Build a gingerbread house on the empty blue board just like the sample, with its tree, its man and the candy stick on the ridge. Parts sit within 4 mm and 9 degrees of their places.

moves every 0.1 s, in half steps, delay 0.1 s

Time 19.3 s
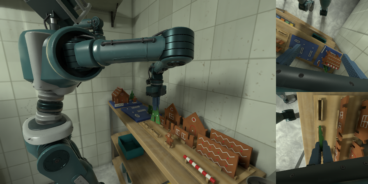C512 R526556412500600500576500566006e527486338 L434486475499600499433500574110e362432495

R501462544500464500500
R500468548500464500500e508478548
R499472552500464500500
R498478554500464500500
R500484556502464501500
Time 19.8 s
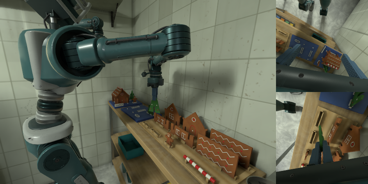C512 R526547425500600499548501587006e529481350 L434486475499600499433500574110e362431495

R499488558502464499500
R499494558501464498500
R499498558500464500500
R499500558500464500500
R500500556501466498500
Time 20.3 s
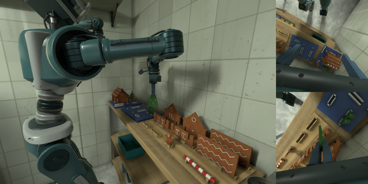C512 R525545441500600500515500599006e529481365 L434486475499600499433500574110e362431495

R501500559501464498500
R501500561500464500500
R499500560502464501500
R499502558502464499500
R499502558501464498500
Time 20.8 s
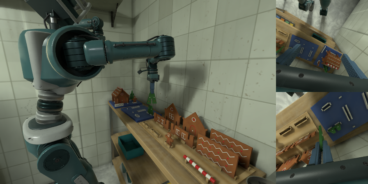C512 R525545457500600500481500598006e527482381 L434486475499600499433500574110e362431495

R499504558500464500500
R499508552500466500500
R500514542501472498500
R500520527501482498500
R500524513500490500500
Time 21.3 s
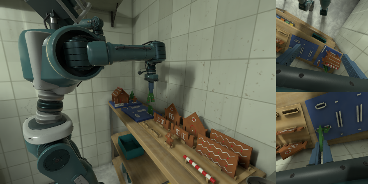C512 R525547471501600500453500588006e521485396 L434486475499600499433500574110e362431495

R501518504
hold
hold
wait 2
R500508500
R498514499502500501500
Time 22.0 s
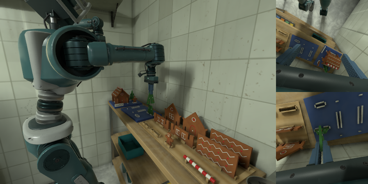C512 R525550472501600500450500587006e520487398 L434486475499600499433500574110e362431495

R498518499
R501520498
R500526500
R500530500
R500530500
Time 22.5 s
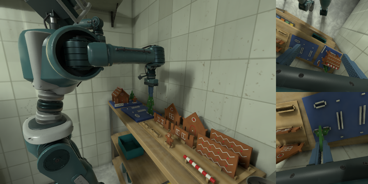C512 R525555472500600501450500587006e520489397 L434486475499600499433500574110e362431495

R500530500
R500530500
R500532500
R500536500
R500538500
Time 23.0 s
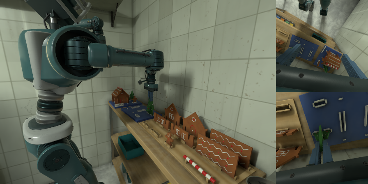C512 R525564472500600501450500587006e520494398 L434486475499600499433500574110e362431495

R500530500
R500520500
R498510499
hold
hold
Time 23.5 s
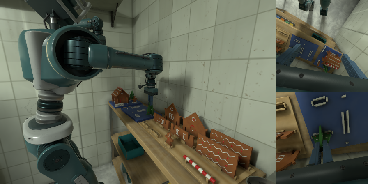C512 R525571472501600501450500587006e519497399 L434486475499600499433500574110e362431495

R500504500500500500515
hold
hold
hold
R500496500
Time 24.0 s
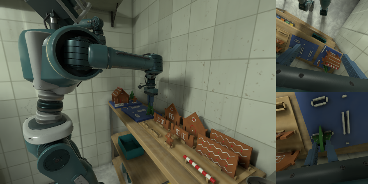C512 R525571472501600501450500587021e519498399 L434486475499600499433500574110e362431495

R500482500
R500468500e504476501
R500460500
R501454496500502500514
R503454476500514500500
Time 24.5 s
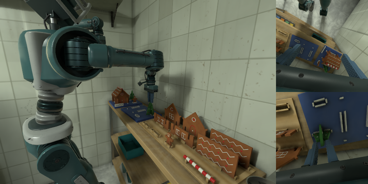C512 R525564472501600501450500587021e520494398 L434486475499600499433500574110e362432495

R506462454500526500500
R508470440500534500500
R511478430499536502500
R510486426499536502500
R509490428499536502500
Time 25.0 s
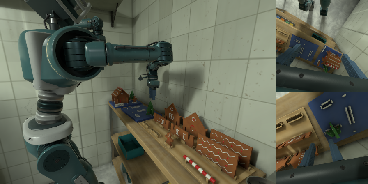C512 R527555457501600501476499597035e526487385 L434486475499600499433500574110e362432495

R509494428499536502500
R510498426498536501500
R512500426498536499500
R511498428500536500500
R510498426499536502500
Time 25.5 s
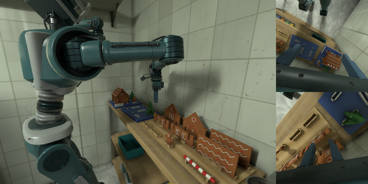C512 R530554436501600501510499599035e530485365 L434486475499600499433500574110e362432495

R510500426499536502500
R510502426500536500500e492494431
R509500428498536499500
R509500428500536500500
R510502426499536502500
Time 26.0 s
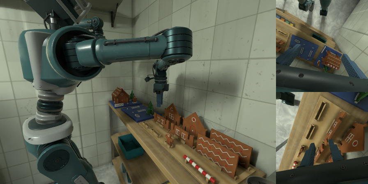C512 R532554416501600500544499590035e528485344 L434486475499600499433500574110e362432495

R512504426499536502500
R512508426498538499500
R509514428498536499500
R509520430499536502500
R509530436500536500500
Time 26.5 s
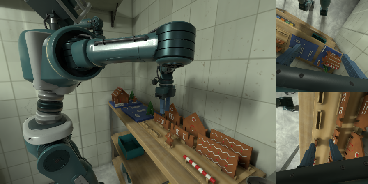C512 R535556396501600500572499569035e521487325 L434486475499600499433500574110e362432495

R510540440500536500500
R507542448500532500500
R505540456500528500500
R504534472500518500500
R502530486500510500500
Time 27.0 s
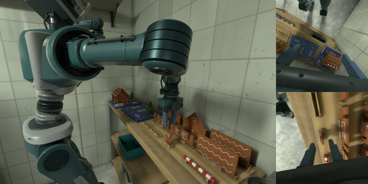C512 R537567381500600500590499544035e514490313 L434486475499600499433500574110e362432495

R502518494
R501506498
hold
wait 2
R502516501
R501534502498500499500
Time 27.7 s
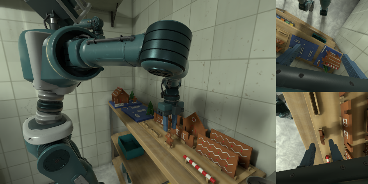C512 R538570380501600500591499542035e514491313 L434486475499600499433500574110e362432495

R499544502
R500542500
R500538500
R500528500
R500516500
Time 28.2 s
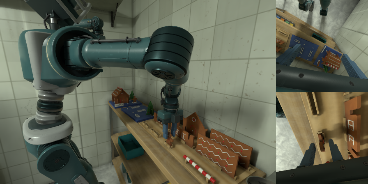C512 R538580380501600499591500542035e516493317 L434486475499600499433500574110e362432495

hold
hold
R500500500500500500464
hold
hold
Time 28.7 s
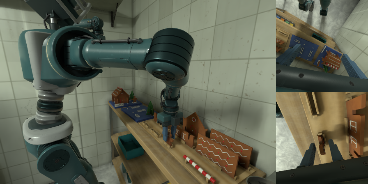C512 R538583380501600499591500542031e517493317 L434486475499600499433500574110e362432495

hold
hold
hold
hold
hold
R500480500
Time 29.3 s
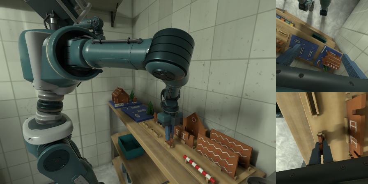C512 R538583380501600499591500542007e517493317 L434486475499600499433500574110e362432495

R498462506
R486454531502500501500e507488506
R471456562502498501500e522486532
R463466583501496502500
R458480590501496502500
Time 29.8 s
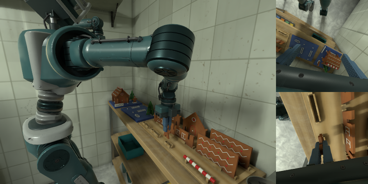C512 R535573387501600501591499542007e518491319 L434485475499600499433500574110e362432495

R457490596503498503500
R457496596504498501500
R457500596504496501500e529500586
R455500595504496501500e523498590
R457500596504498501500e516504593
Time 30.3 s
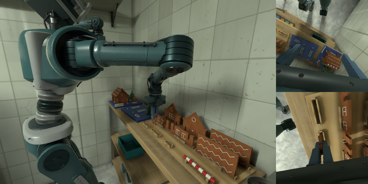C512 R523571413499600503589500545007e528491341 L434486475499600499433500574110e362432495

R457500596504498501500e510508593
R456500598503496503500e504504599
R457500596504496501500
R457500594504496501500
R457502594504496501500
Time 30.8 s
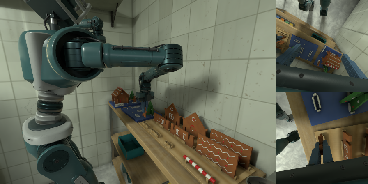C512 R511571440497600505588500548007e529492368 L434486475499600499433500574110e362432495

R462508585
R466514573504498501500
R478522546
R489526522
R498518508
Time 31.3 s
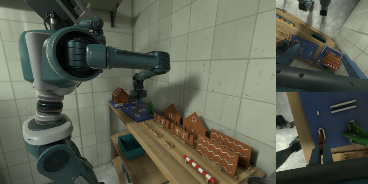C512 R501574461496600507587500550007e524497388 L434486475499600499433500574110e362432495

hold
hold
hold
R500508500
R501516502500498500500
R499516502
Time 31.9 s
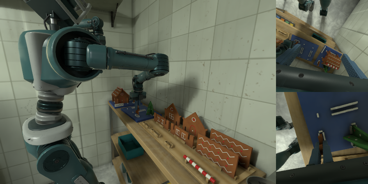C512 R500577462496600508587500550007e524498390 L434486475499600499433500574110e362432495

R500512500
R501508498
R501504496
R500504500493500496500
R499508504486500492500
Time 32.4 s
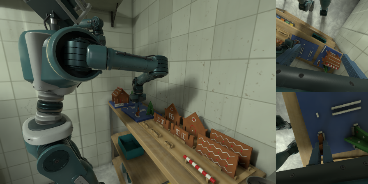C512 R501580462496600508586500551007e523500390 L434486475499600499433500574110e362432495

R498508506487500494500
R499506504495500496500
hold
R500504500500500500500
hold
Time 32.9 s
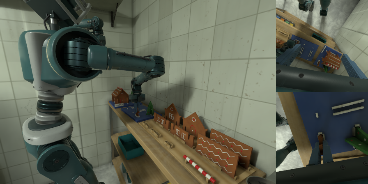C512 R500581462501600500586499551007e521500396 L434486475499600499433500574110e362432495

hold
R500504500500500500515
hold
R500500500
hold
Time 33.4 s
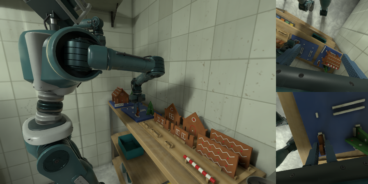C512 R500582462501600499586500551022e520500396 L434486475499600499433500574110e362432495

R500490500
R500474500
R500458500
R500450500
R514454488500502500514
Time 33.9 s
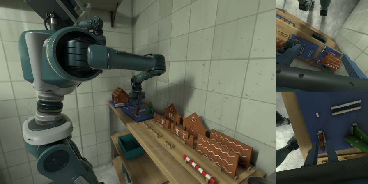C512 R500576462501600500586500551022e521497395 L434486475499600499433500574110e362432495

R539462468500504500500
R559474449500504500500
R568486439499504502500e524480434
R573494438499506502500e520484433
R575498439500506500500
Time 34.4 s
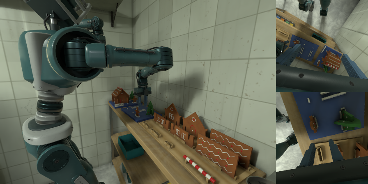C512 R512567452500600500588500548036e527491382 L434486475499600499433500574110e362432495

R576500435500506500500
R574500434500506500500
R568504441
R561512449498504499500
R544520465498504499500
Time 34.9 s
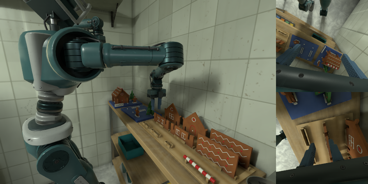C512 R532567435500600500590500543036e530491363 L434486475499600499433500574110e362432495

R522526482
R509522492
R502510499
R500502500
hold
